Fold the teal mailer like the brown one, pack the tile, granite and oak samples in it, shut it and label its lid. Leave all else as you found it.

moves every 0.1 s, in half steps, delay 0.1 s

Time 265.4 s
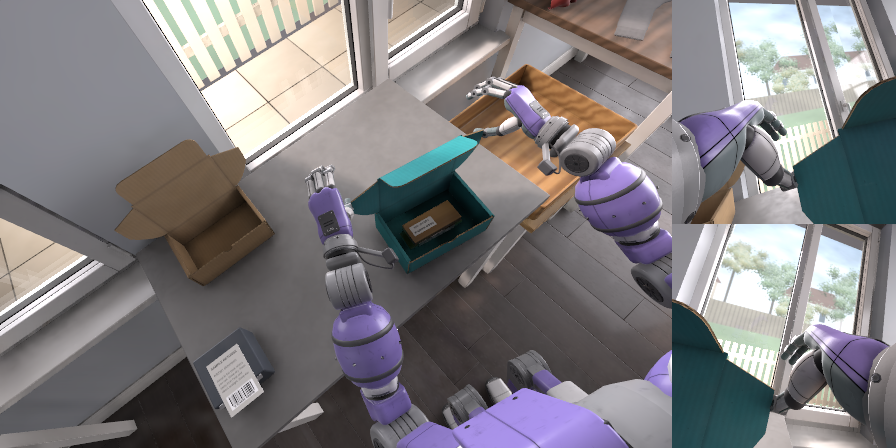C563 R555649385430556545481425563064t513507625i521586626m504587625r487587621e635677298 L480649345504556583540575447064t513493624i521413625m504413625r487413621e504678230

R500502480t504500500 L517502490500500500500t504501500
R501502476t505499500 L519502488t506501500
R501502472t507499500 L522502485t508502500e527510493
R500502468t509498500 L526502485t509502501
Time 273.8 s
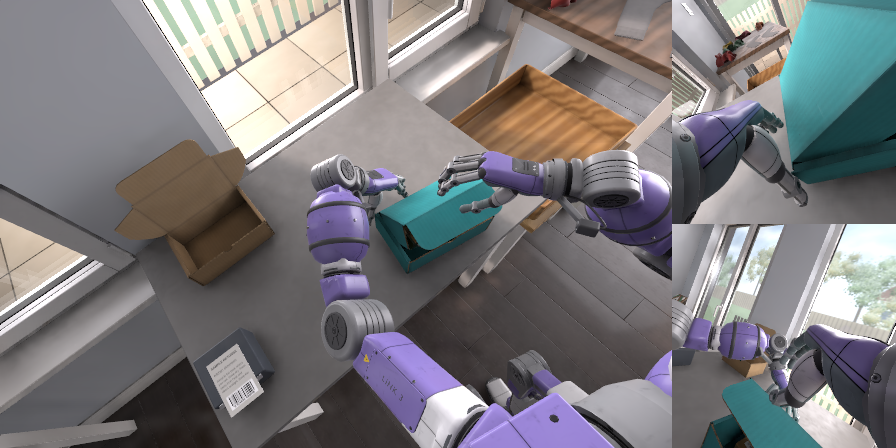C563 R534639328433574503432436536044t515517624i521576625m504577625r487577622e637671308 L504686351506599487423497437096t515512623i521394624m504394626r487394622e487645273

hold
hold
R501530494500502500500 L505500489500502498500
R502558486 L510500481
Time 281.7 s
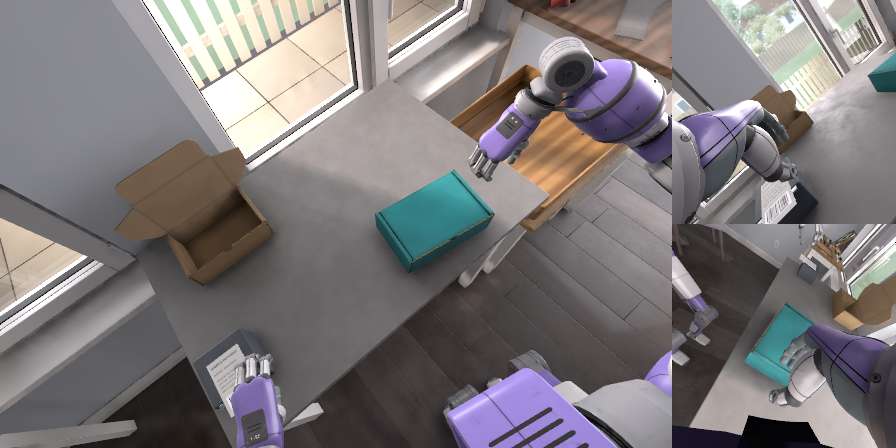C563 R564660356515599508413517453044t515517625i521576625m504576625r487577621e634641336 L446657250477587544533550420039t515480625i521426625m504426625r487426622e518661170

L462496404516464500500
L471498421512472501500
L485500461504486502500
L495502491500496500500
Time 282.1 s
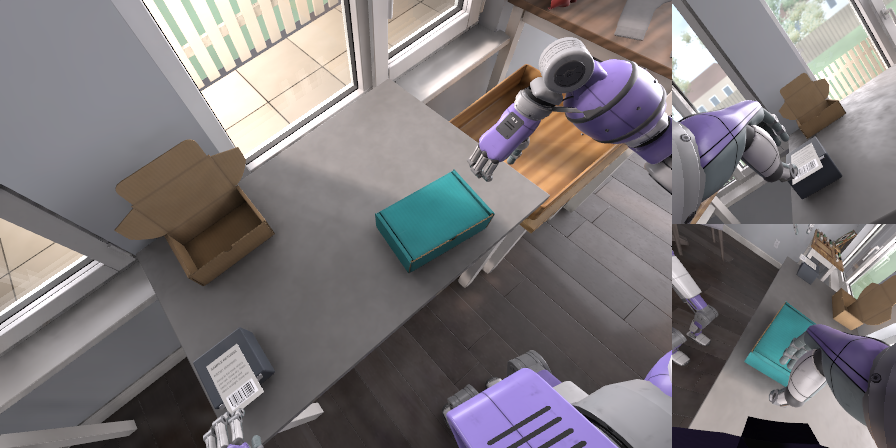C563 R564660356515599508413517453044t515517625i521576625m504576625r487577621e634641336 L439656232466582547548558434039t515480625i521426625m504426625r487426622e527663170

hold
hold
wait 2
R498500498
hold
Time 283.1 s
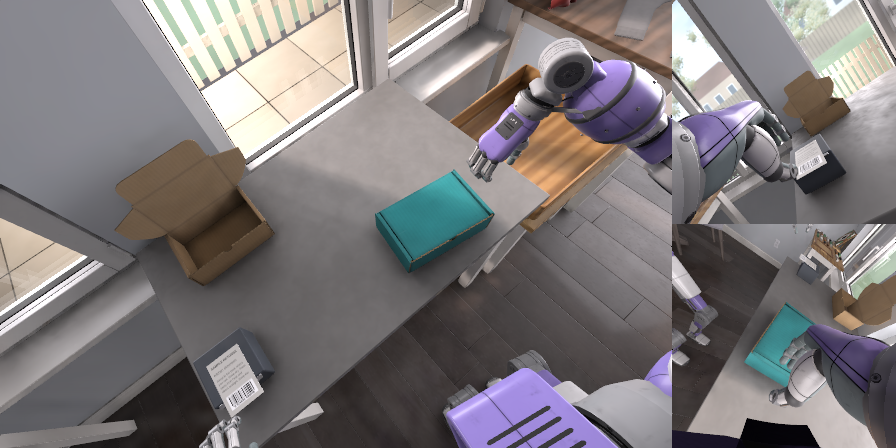C563 R564660356515599508413517453044t515517625i521576625m504576625r487577621e633641336 L438656232466582546548558434039t515480625i521426625m504426625r487426622e528664172

L491554509526496519500
L491556511526498519500
L489560513526500519500
L490558515527500521500
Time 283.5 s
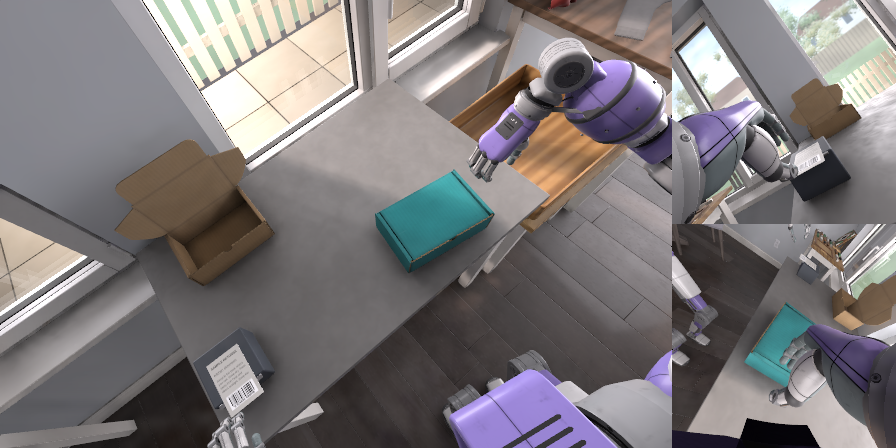C563 R564660356515599508413517453044t515517625i521576625m504576625r487577621e633641336 L436667235455567560541575447039t515480625i521426625m504426625r487426622e536675186

L490548515522500520500
L491540513520500516500
L491532511518500514500
L491530511518500514500
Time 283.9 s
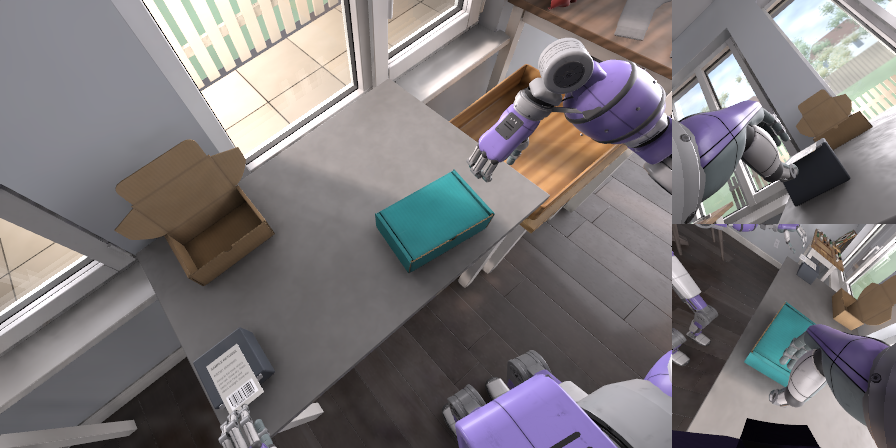C563 R564660356515599508413517453044t515517625i521576625m504576625r487577621e633641336 L434675238449552568531586459039t515480625i521426625m504426625r487426622e536680197

L493520509511500509500
hold
hold
hold
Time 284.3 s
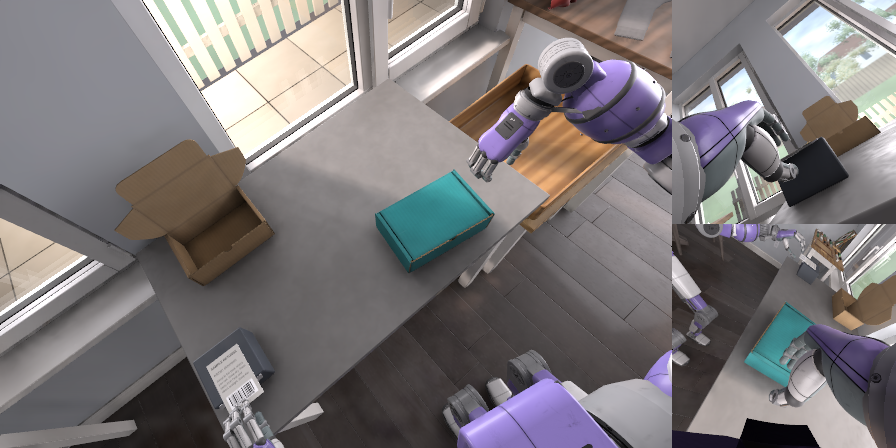C563 R564660356515599508413517453044t515517625i521576625m504576625r487577621e633641336 L433679240445542573525591467039t515480625i521426625m504426625r487426622e535682204

hold
L489502513t500497500i500503500m500502500r500503500
L481504524t500495500i500505500m500505500r500505500
L477504529t500495500i500505500r500505500
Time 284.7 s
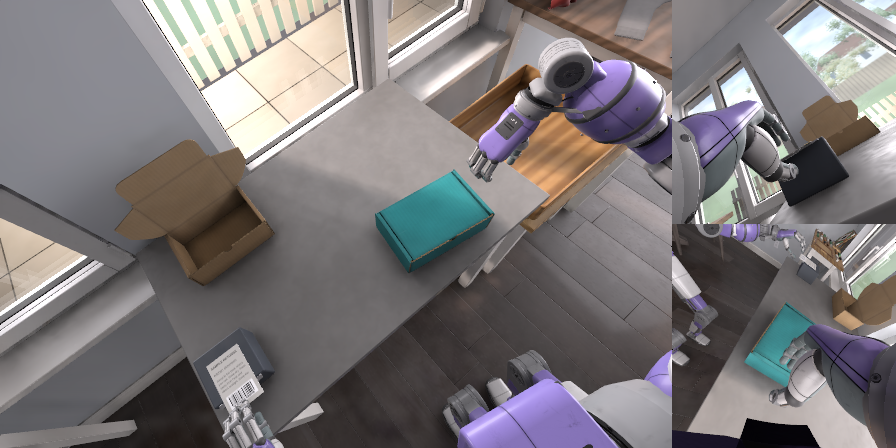C563 R564660356515599508413517453044t515517625i521576625m504576625r487577621e633641336 L432679241445542572526591466036t515479625i521428625m504427625r487428622e533682205

L481502524t500495500i500505500m500505500r500505500
L489498513t500495500i500505500m500505500r500505500
L496500504t500495500i500505500m500505500r500505500
Lt500495500i500506500m500505500r500505500
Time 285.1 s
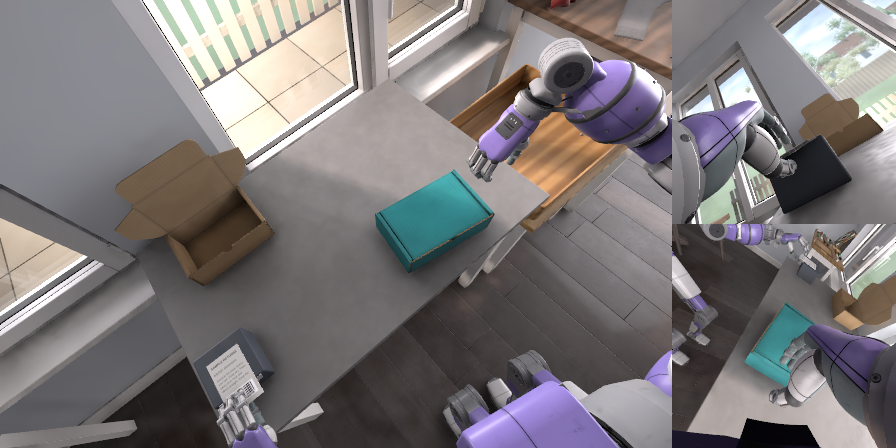C563 R564660356515599508413517453044t515517625i521576625m504576625r487577621e633641336 L428679245445542572526591466023t515472625i521434626m504434625r487434622e531683207

Lt500495500i500506500m500505500r500505500
Lt500495500i500506500m500505500r500505500
Lt500495500i500506500m500505500r500506500
Lt500495500i500506500m500505500r500506500
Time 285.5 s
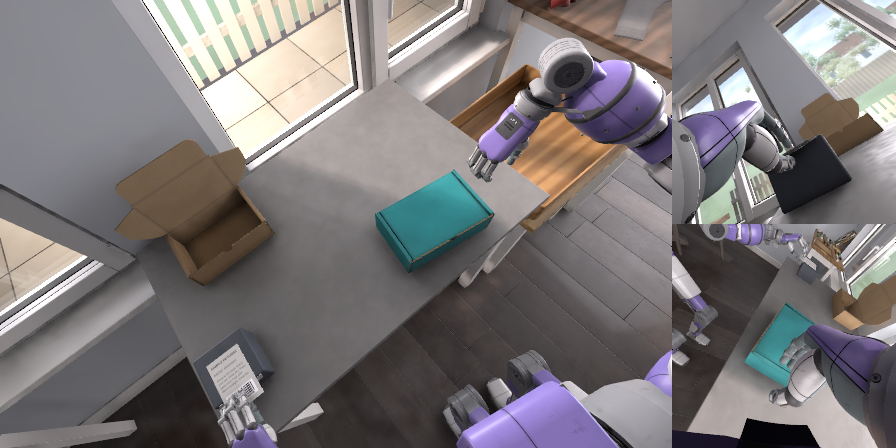C563 R564660356515599508413517453044t515517625i521576625m504576625r487577621e633641336 L428679245445542572526591466012t515467625i521441626m504440625r487440622e531683207

Lt500495500i500506500m500505500r500506500
Lt500495500i500505500m500505500r500505500
L500500500t500494500i500501499m500505500
Lt500495498i499505498m500500499r500505500
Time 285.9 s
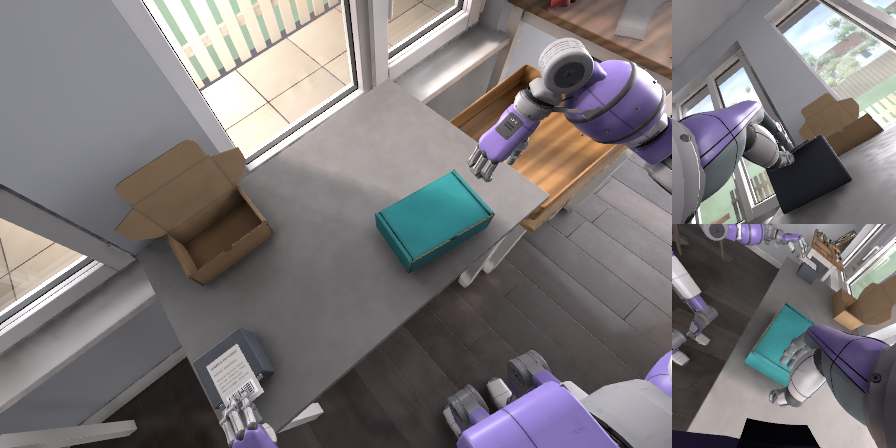C563 R564660356515599508413517453044t515517625i521576625m504576625r487577621e633641336 L428679245445542572526591466001t515462625i521446627m504446626r487447622e531683207

Lt501490496i499507497m500501498r501503499
Lt502485493i499509496m500503497r501504498
Lt502484494m500503499r501504498
Lt501486495r500503499
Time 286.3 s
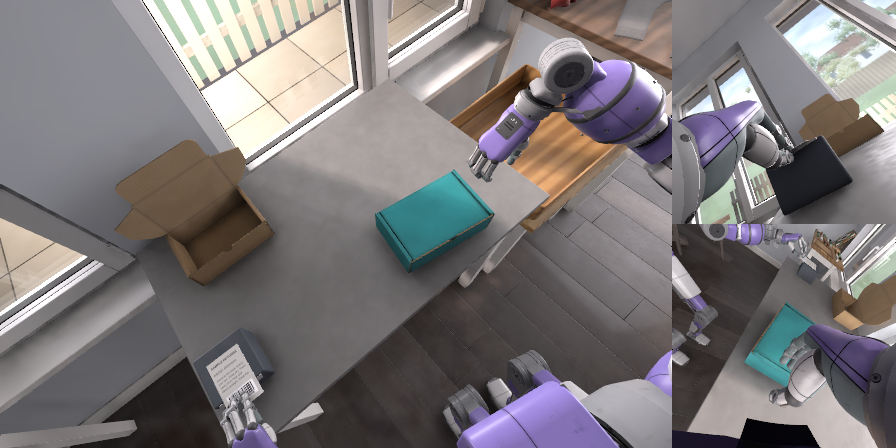C563 R564660356515599508413517453044t515517625i521576625m504576625r487577621e633641336 L428679245445542573525591467000t515460624i521449626m504447624r487449622e531683207

hold
R500502500 L500502500
R500508502 L500494498
R500516502502500500500 L502484496
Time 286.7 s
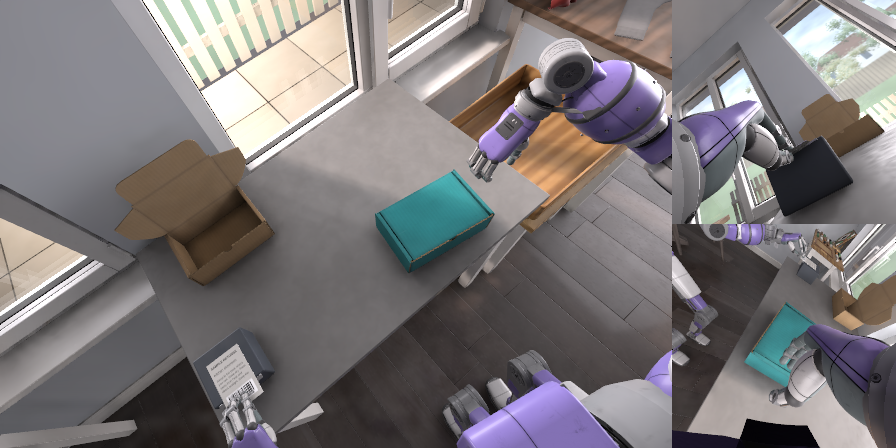C563 R564660356515599508413517453044t515517625i521576625m504576625r487577621e633641336 L428678245445542573525591467000t515461624i521449626m504448624r487450622e531683207

R500514502 L505470493
L509456489
L511444487i500505498r501502499
L510440485
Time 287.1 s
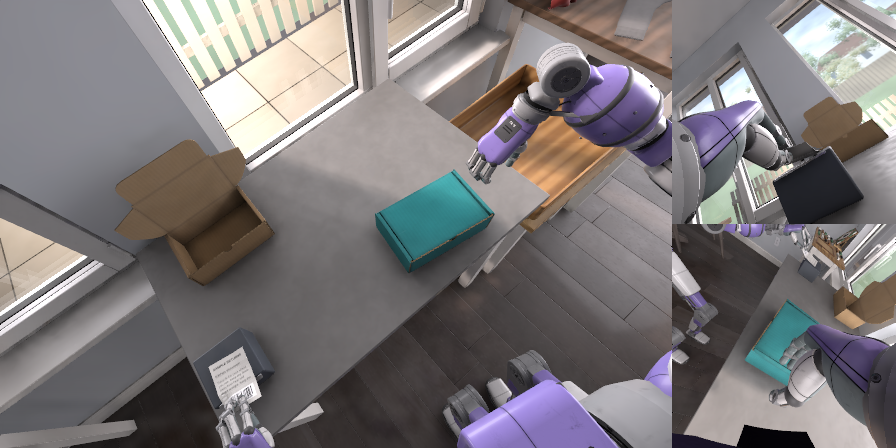C563 R564663357515598509413517453044t515517625i521576625m504576625r487577621e634642335 L430670243445543572526591466000t514460624i521451625m504447625r488452621e532682203

L512434482
L516434486500502500500
L532452516500516502500
L546476549502530502500t503486495i499504498m501504498
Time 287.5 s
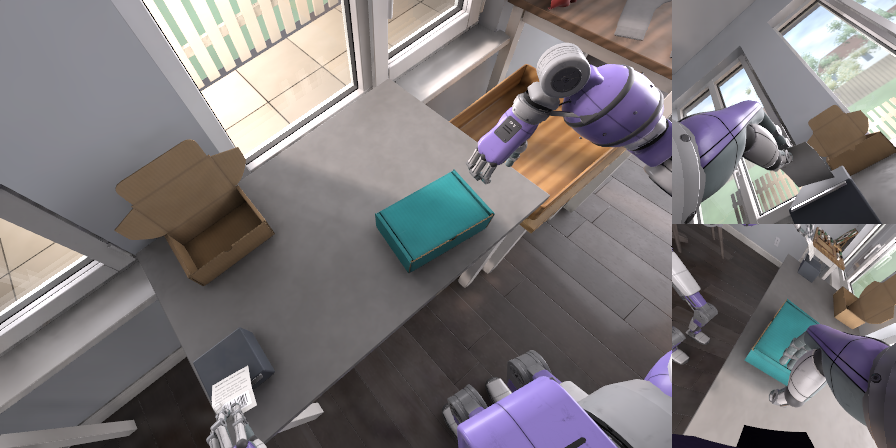C563 R564663357515598509413517453044t515517625i521576625m504576625r487577621e634642335 L433658241447543573525590465000t514460624i521451625m504447625r488452621e532680198

L552488566502538500500
L557490570500540500500
L557492570500540500500
L556494568500540500500
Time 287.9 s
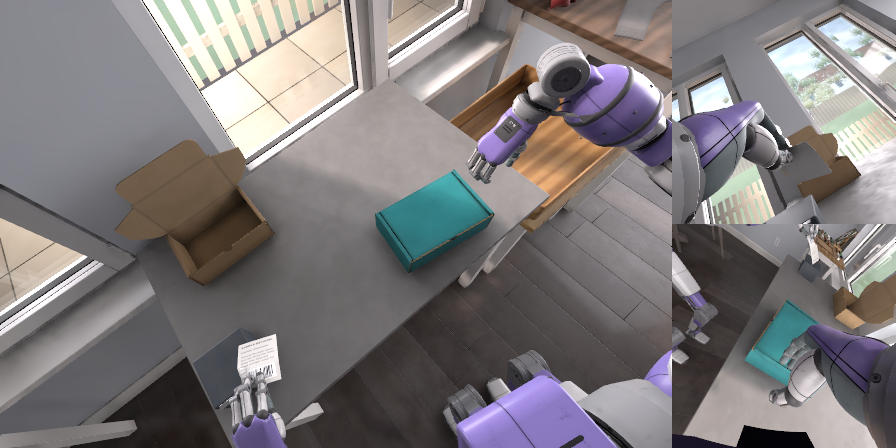C563 R564662357515598509413517453044t515517625i521576625m504576625r487577621e634642335 L446656257470542585514591460000t514460624i520451625m504447625r488452621e530680197

L555496570500542500500
L554498568500540500500
L557500570500540500500
L555500570500540500500
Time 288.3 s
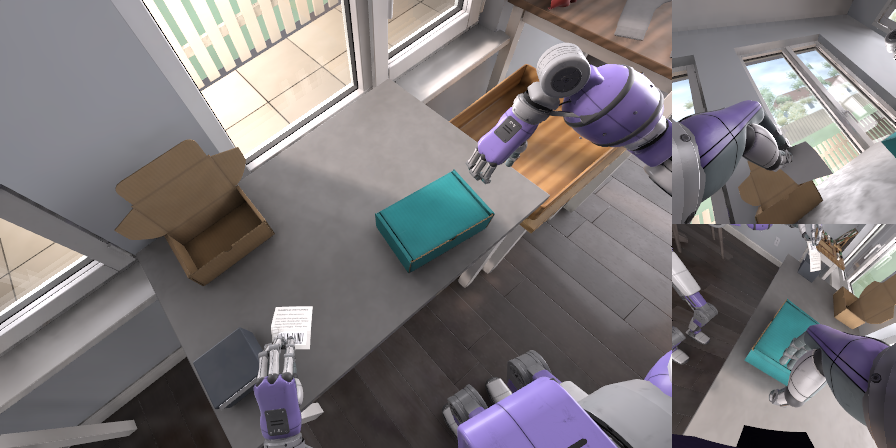C563 R564663357515598509413517453044t515517625i521576625m504576625r487577621e634642335 L457655269492542590504591458000t514460624i520451625m504447625r488452621e526680198

L555500572500540500500
L555500570500540500500
L555500570500540500500
L555500570500540500500
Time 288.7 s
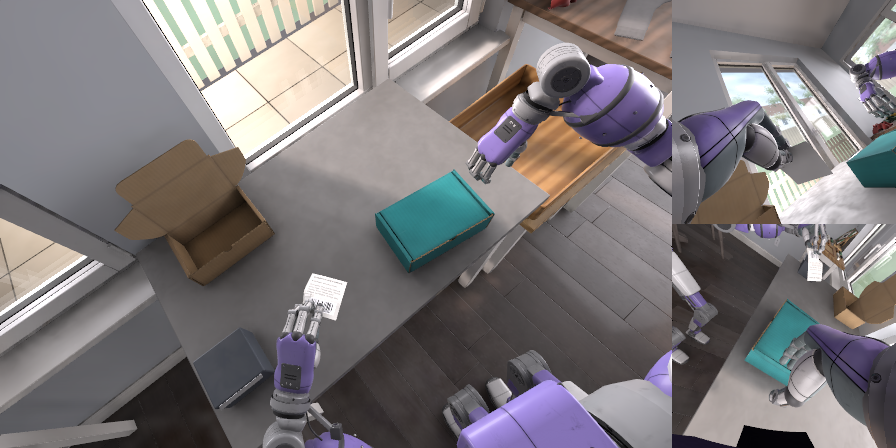C563 R564662357515598509413518453044t515517625i521576625m504576625r487577621e634642336 L471655286522542588490591459000t514460624i520451625m504447625r488452621e517680204

L555500572500538500500
L555500572500538500500
L557500574500540500500
L557500574500540500500
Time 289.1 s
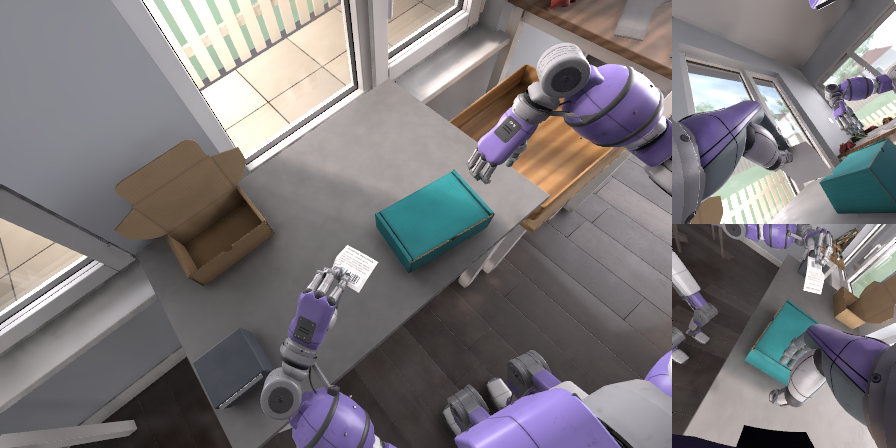C563 R564662357515598509413518453044t515517625i521576625m504576625r487577621e634642336 L482655299542542580480591463000t514460624i520451625m504447625r488452621e511680211

L555500572500538500500
L557500576500540500500
L557500576500540500500t504486495i500503498m500504497
L557502574500538500500
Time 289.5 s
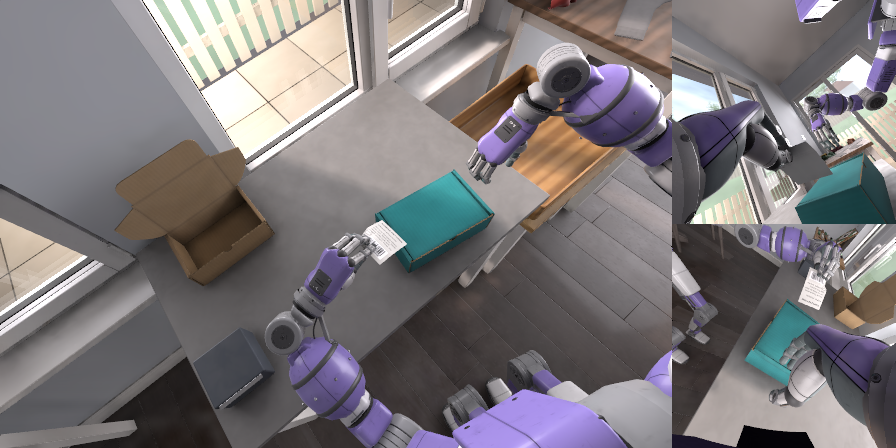C563 R564662357515598509413518453044t515517625i521576625m504576625r487577621e634642336 L496655316566542563470591471000t515460624i520451625m504447624r488453621e502677230

L559502572500538500500
L565502571500536500500
L570504566498524500500
L577508559498512502500
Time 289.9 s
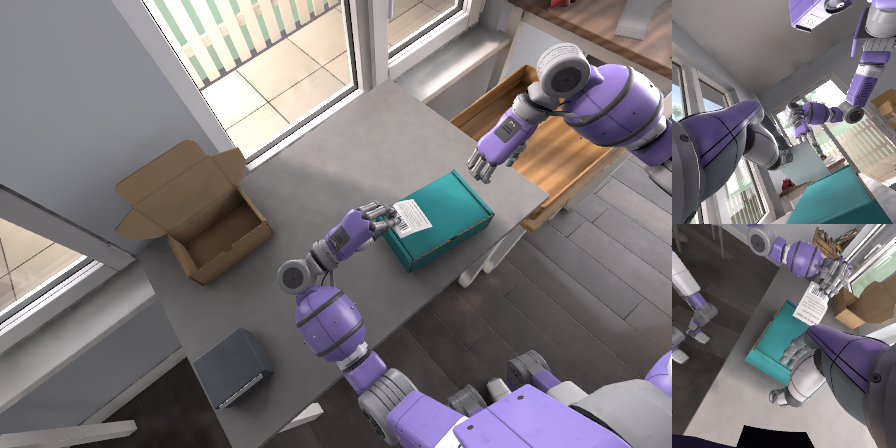C563 R564663357515598509413518453044t515517625i521576625m504576625r487577621e634642336 L510656330579542545464591479000t515460624i521450625m504447624r488453621e500673247

L583510553e525502525
L584510546e513502511
L551508526e502502498
R500500500 L519504510
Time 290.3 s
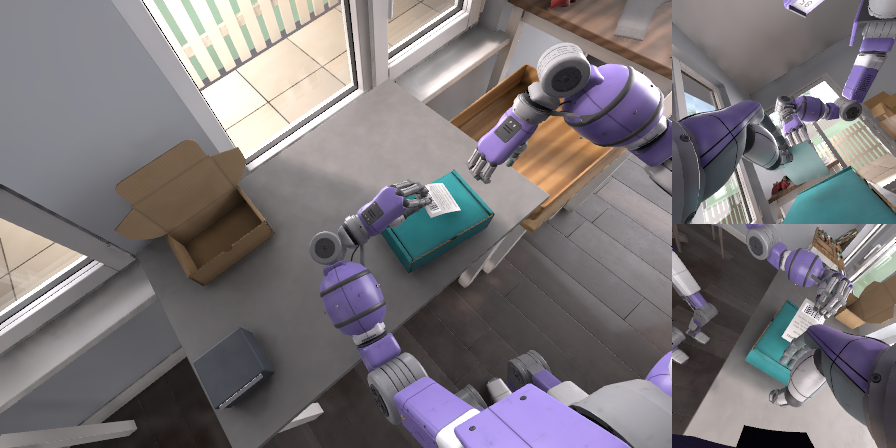C563 R564663357515598509413517453044t515517625i521576625m504576625r487577621e634642335 L524658339580543543462590480000t515460624i521450625m504447624r488453621e504673251

L500500500
hold
hold
hold
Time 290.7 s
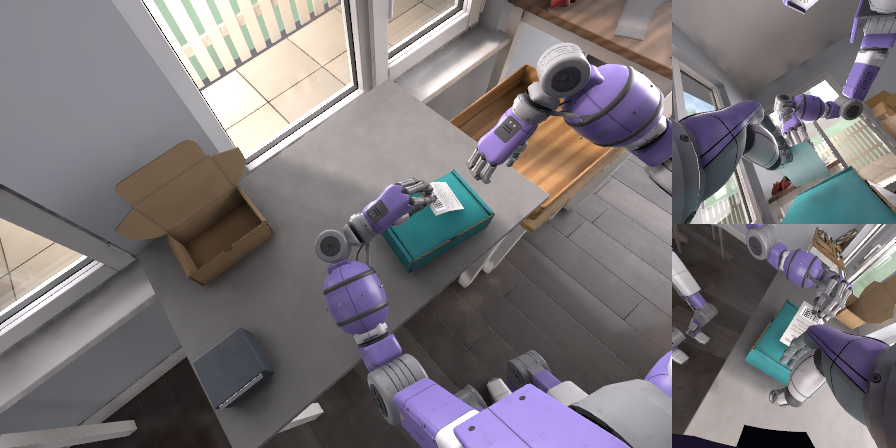C563 R564662357515598509413517453044t515517625i521576625m504576625r487577621e634642335 L525658339579543543463590480000t515460624i521450625m504447624r488453621e504673251

L500516500
R496502496 L500534500
R466510482 L494542497498502502500
R435520463 L485542494495502509500
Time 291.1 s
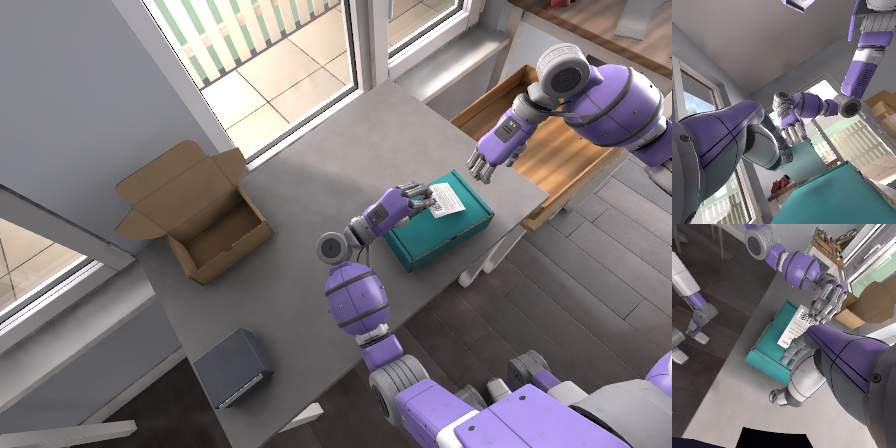C563 R564663356515598509413517454044t515517625i521576625m504576625r487577621e634642335 L525662339579543543463590479000t515460624i521450625m504447624r488453621e504673250

R416528456 L481540490492500515500
R425534459 L485534492492500517500
R448538472 L491532495492500517500
R478538486 L494526497493500513500
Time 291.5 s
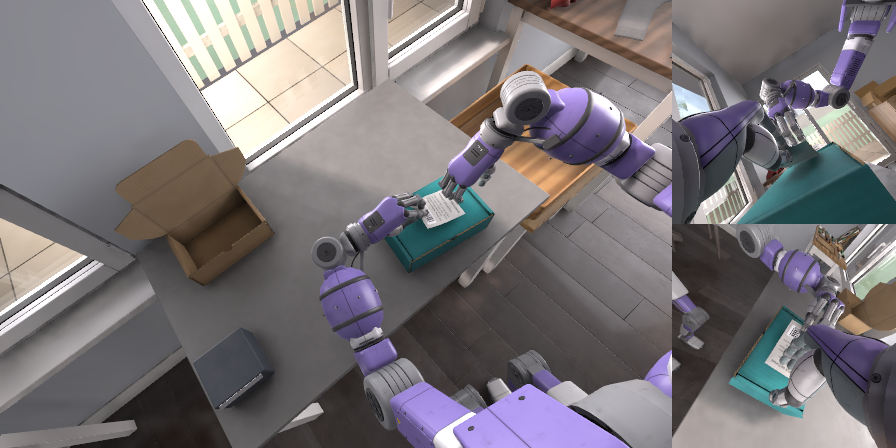C563 R547670347516598509413518453044t515517625i521576625m504576625r487577621e622646334 L522671337574554540453584475000t515460624i521450625m504447624r488453621e501672249

R496532498 L498516498495500509500
R500524500
R500516500
R502514500
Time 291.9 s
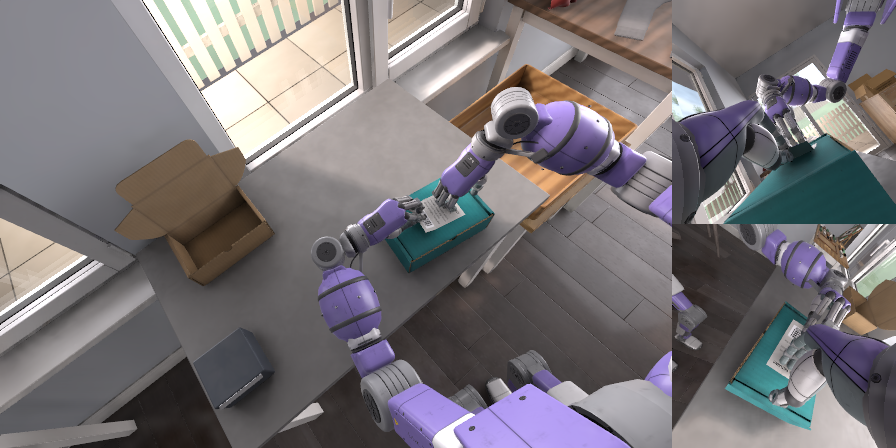C563 R547675347515598509413517453044t515517625i521576625m504576625r487577621e622648333 L521673337572557539450582473000t515460624i521450625m504447623r488452621e500672248

hold
Rm500502501
R502510502
Ri500501500
R502510502500500496500i500502501 Lt503490496i500502499m500502499
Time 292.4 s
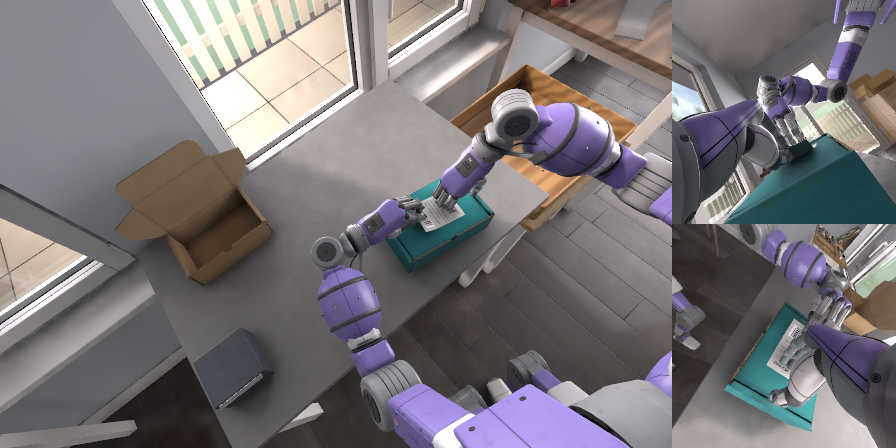C563 R546675347514599509413516453043t515517625i521575625m504575624r487577621e623649333 L521673337572557539450582473000t515460624i521450625m504448623r488452621e500672248

R498510498m500503502 Lt501497499i500501500m500501500
R493510495 L500498500t500501500i500499500m500499500r500499500
R487510493m499504502 Lt500501500i500499500r500498500
R485510492i500506501m499506502 L498496500t500502500i500498501m500498500r500497500
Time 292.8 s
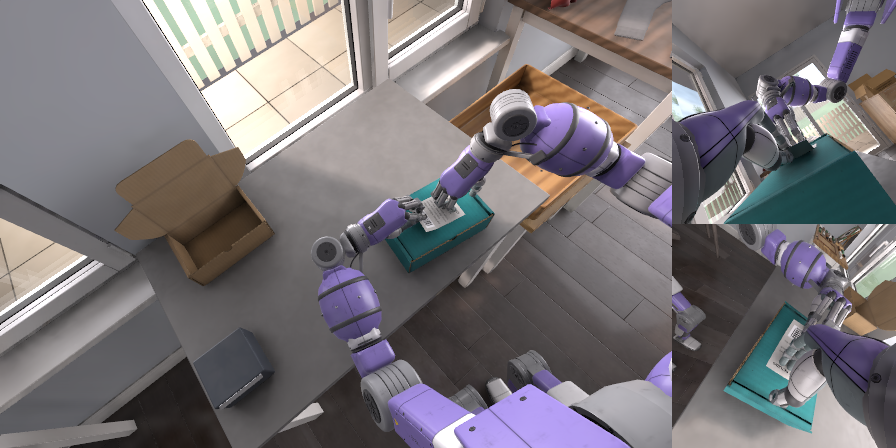C563 R546675346515599508413517453041t515517625i521573625m504573624r487577621e622649333 L521673337572557539450582473000t515461624i521449626m504447624r488452621e500672248

R485510490m500508502 Lt500502500i500496501m500497500r500497500
R487512491i500508500m500509502 Lt501505500i500492500m500493500r500493500
Ri501510501 Lt501511500i500485501m500489501r500490500
R500514498i501511501m500509502 L496500500t501511499i500487500m500492501r500491500
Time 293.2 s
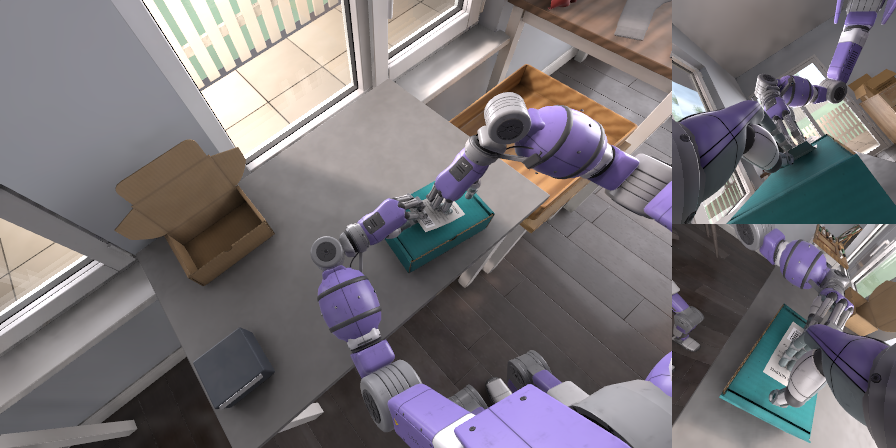C563 R543675345515599508413517453040t515517625i521571625m504573625r487577621e620649332 L521673337572557539450582473005t515464624i521446626m504443623r488447621e500672248

R502514502i501511501 L494500499t500509499i500494499m500497501r500491501
R504514502i500511501m500509503 L489498495m500500501
Ri500511501 L485498494m500500501
L483498494t499502500
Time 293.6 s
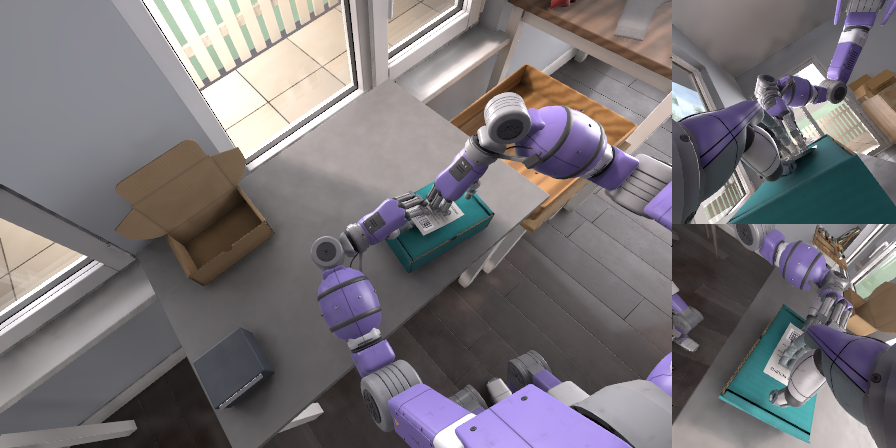C563 R543675345514599508413516453046t515517625i521577625m504578625r487577621e620649332 L521673336572557539450582473024t515475623i521436625m504436625r488435622e500672248

R504516500500500496500 L483498494t499502501
Rm500504502 L481498494t499501501
Ri500504500m500503502 L481498492
Ri500502500m500501502 L479498492
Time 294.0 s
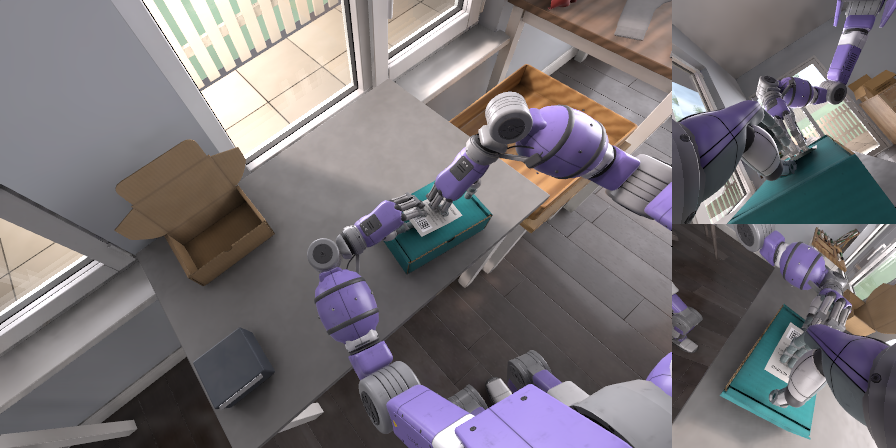C563 R543675345513599508413515453048t515517625i521581626m504580626r487577621e620649332 L519673336572557539450582473024t515474624i521436625m504435625r488435622e499672248

Ri500501500 L481498492t500498500
R504518502i500501500m500501501 L485500494t500496500
Ri501500500m500501501 L492500497
Ri500499500m500500501 Lt500498500
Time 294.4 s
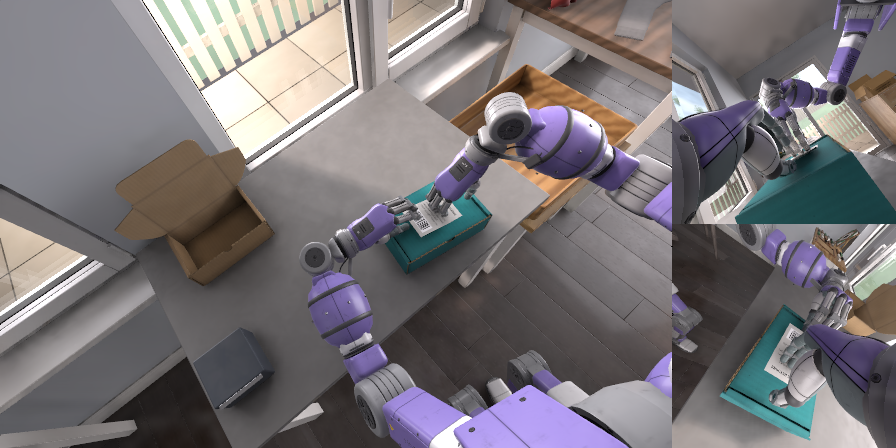C563 R543675345513599508413515453048t515517625i521580626m504579626r487577621e620649332 L515672334572557539450582473022t515473624i521436625m504435625r488435622e497671246

hold
Ri500498500m500500501
Rm500499501
Ri500497500
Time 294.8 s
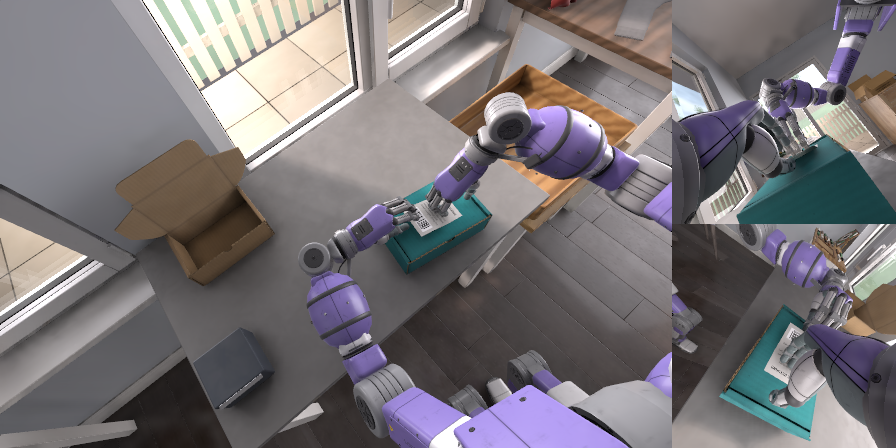C563 R543675345513599508413515453047t515517625i521580625m504578625r487577621e620649332 L515672333572557539450582473021t515471624i521436625m504435625r488435622e497671246

hold
Ri500496501m500499502 L500500504
Ri500496500
Ri500496500m500498501
Ri500497500 L500502502
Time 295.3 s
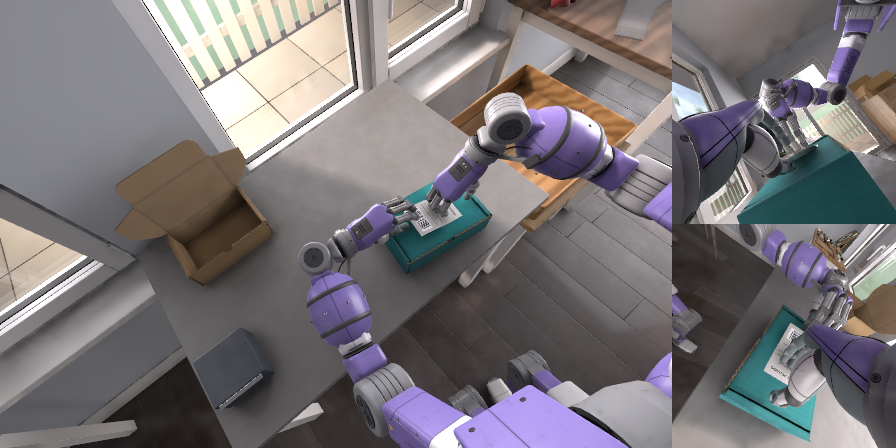C563 R542675345513599508413515453045t515517625i521576626m504578626r487577621e620649332 L515672334572557539450582473021t515471624i521436625m504435625r488435622e497671247

Ri500501500
Ri500501500
R502514500 L492498497t500506500i500494500m500494500r500494500
R487510493i500501500 L479492490t500510500i500489500m500489500r500489500
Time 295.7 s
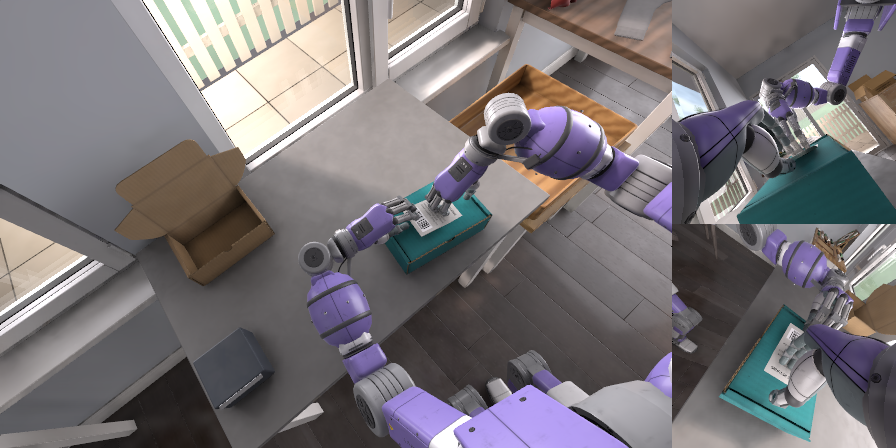C563 R542675345513599508413515453044t515517625i521575625m504577625r487577621e620649332 L515672334572557539450582473021t515471624i521435625m504435625r488435622e497671247

R472508485i500502500 L459482475
R459508479 L442470456
R453506475i500505501m500505502 L437464443498494500500
R453506473i500507501m500506502 L440462439498486502500
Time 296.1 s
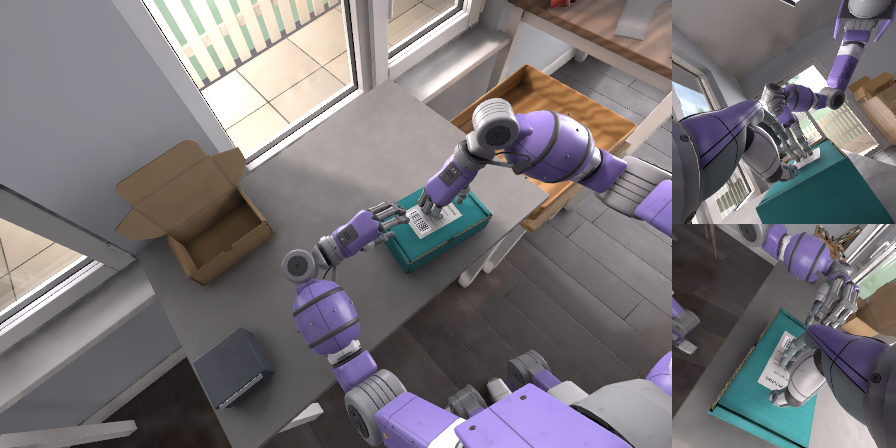C563 R536675341515599508413517453040t515517625i521572625m504571625r487577621e613649332 L505666326572557540450582472041t515481624i521425625m504425626r488424622e492670241

R453506473i500508501m500508502 L446464434495476507500e476498412
R457508475 L456466435493470509500
R465508480i500508501m500509501 L462468434491466509500
R478508488m500509501 L464468432491464509500
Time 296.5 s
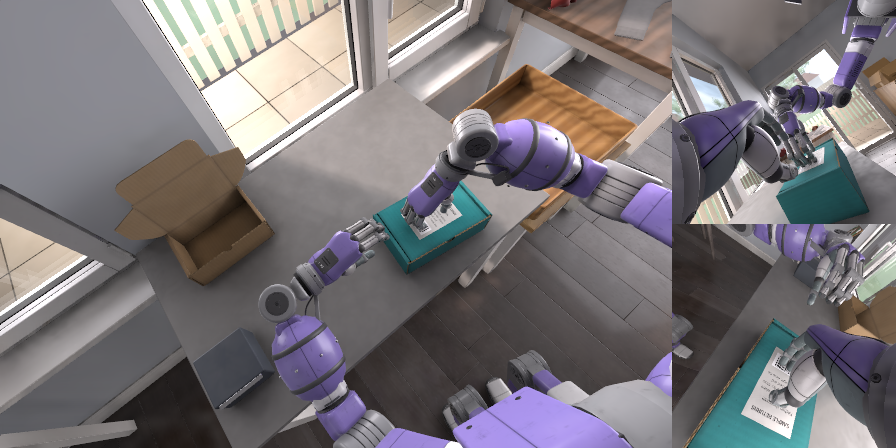C563 R527675336515599508413517453042t515517625i521574625m504573625r487577621e606649331 L494659312559564550452577458041t515481624i521425625m504425626r488424622e489669222

R496508498m500509501 L474474449495472507500
R513508507i500508500 L487488473498486504500
R532508516
R547510525 L498502502500500500500
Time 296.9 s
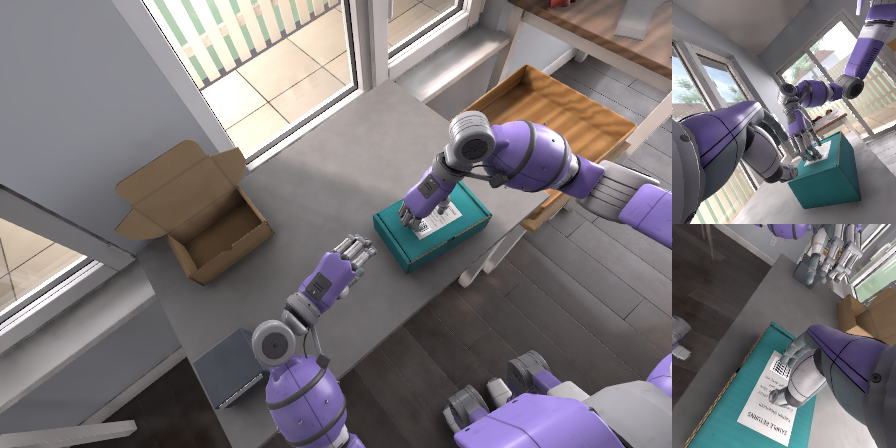C563 R528675337514599508413516453050t515517625i521581625m504582625r487577621e607649331 L490656305549567556455574450041t515481624i521425625m504425626r488424622e489669211

R558510531i501500500m500500501
R562510533i501498501m500498502
R562510533i500497501m500496502 L500500502
R558510531i500496500m500495501
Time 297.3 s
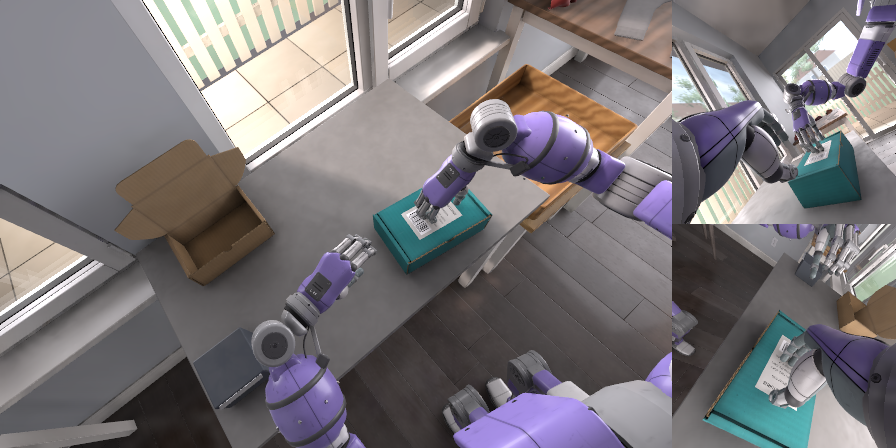C563 R539675343513599508413516453050t515517625i522581626m504582626r487577621e617649332 L490656305549567556456574450041t515481624i521425625m504425626r488424622e489669211

R549512526i499496500m500494501
R539512520i500497499m500495500
R526512513m500495500
Rm500496501
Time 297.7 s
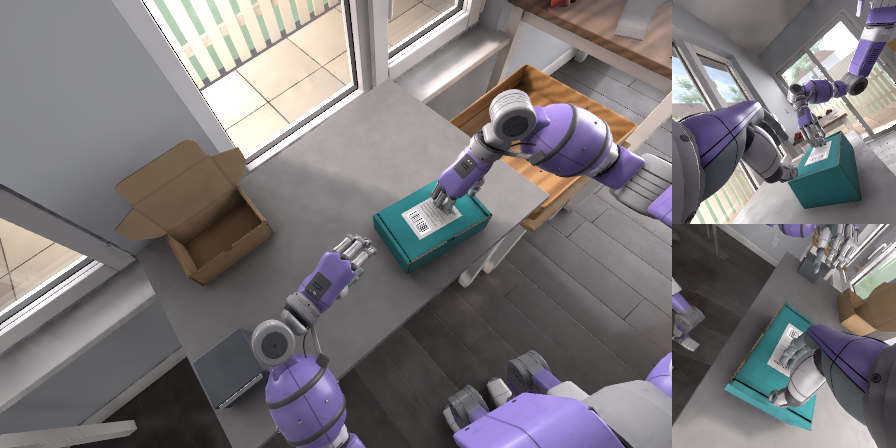C563 R546675347514599508413516453045t515517625i521577625m504577625r487577621e623649332 L491656306549567556456575450041t515481624i521425625m504425626r488424622e489669212

R506508503m500498501
hold
hold
R522478512t500495500i499505501m500506501r500505500 Lt500505500i500495500m500495500r500495500
R539448522t500489499i499512500m500514500r500511500 Lt500511500i500490500m500490500r500490500
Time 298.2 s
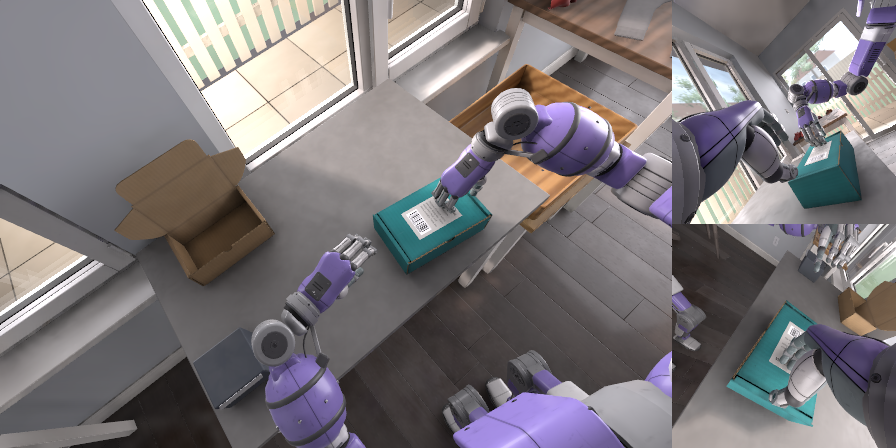C563 R547675347514599508413516453044t515517625i521577625m504575625r487577621e623649332 L490656306549567556456574450041t515481624i521425625m504425626r488424622e489669212

R554432530t500490500i500511500m500513500r500510500 Lt500512500i500489500m500489500r500489500
R562438533i500506500m500507499
R571446536i500501500e554454518
R575450541t500499500e558450515
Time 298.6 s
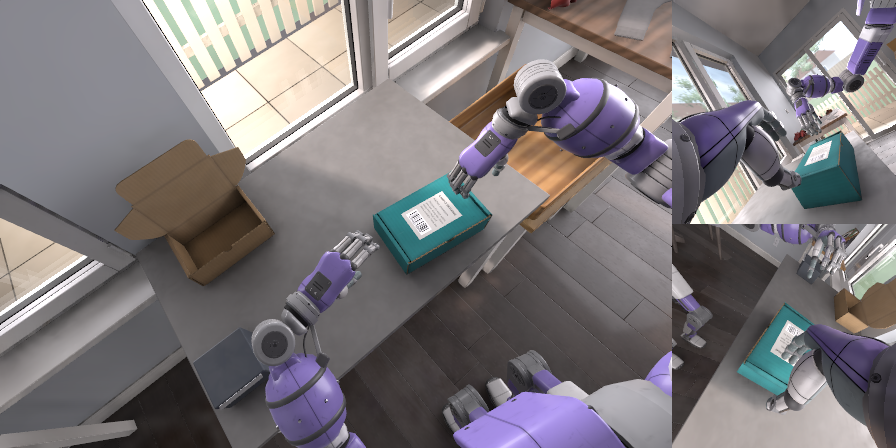C563 R558662353515599508413517453067t515506625i521589626m504588626r487588621e632641336 L491656306549567556456575450065t515493624i521413625m504413626r488412622e489669212

R575454541e560448511 Li500499500
R571456538e553450508
R545472523
hold
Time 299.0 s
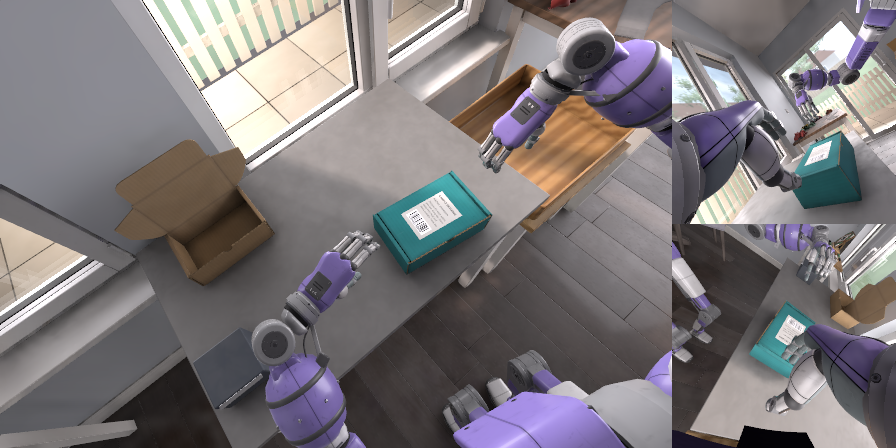C563 R573653361515598508413517453067t515506625i521588625m504588625r487588621e642632338 L491656306549567556456575450067t515494624i521412625m504412626r488412622e489669212

R500500502
hold
hold
hold
